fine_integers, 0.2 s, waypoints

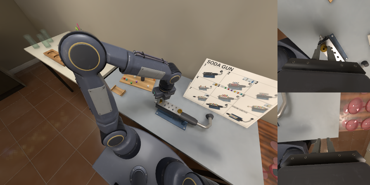R 267 -421 182, 0 0 -100, -1 -100 0, 20. L 354 83 125, 0 0 -100, 76 -65 0, 22. Base. Head 33 54. Camera 33 38 619, 49 31 -81, 54 -84 0
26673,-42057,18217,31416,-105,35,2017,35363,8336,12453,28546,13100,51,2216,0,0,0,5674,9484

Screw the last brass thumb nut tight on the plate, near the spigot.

26673,-42051,18215,31411,-106,31,2017,35383,8361,12529,30763,6343,36,15,-17,-2,-3,5671,9483
